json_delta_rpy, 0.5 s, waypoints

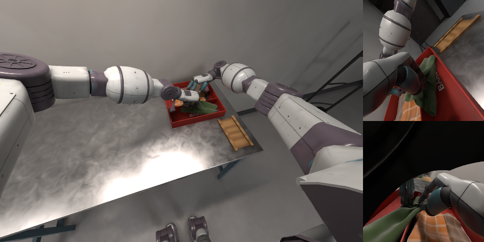R 740 -241 86, -35 53 -77, 5 83 55, 0, tips 21 53 151, 33 68 154, 5 68 154. L 680 -220 63, 23 -19 -95, 1 98 -20, 0, tips 22 -53 151, 25 -71 155, 9 -56 78. Base. Head -14 54. Camera 164 -18 673, 56 -14 -81, -25 -97 0

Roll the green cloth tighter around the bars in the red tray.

{"right": {"position": {"x": 0.5, "y": 0.0, "z": 0.1}, "thumb": {"thumb_x": 3.4, "thumb_y": 23.8, "thumb_z": -11.3}, "index": {"index_x": -3.2, "index_y": -18.5, "index_z": -8.5}, "middle": {"middle_x": 1.0, "middle_y": -8.9, "middle_z": -4.4}}, "left": {"position": {"x": 0.2, "y": 0.0, "z": 0.1}, "thumb": {"thumb_x": 0.5, "thumb_y": -7.7, "thumb_z": -2.7}, "index": {"index_x": 1.9, "index_y": 14.3, "index_z": -5.1}, "middle": {"middle_x": 0.0, "middle_y": 0.0, "middle_z": 0.1}}, "base": {"forward": 0.0, "left": 0.1, "turn_left": 0.0}, "head": {"pan": 0.1, "tilt": 0.0}}
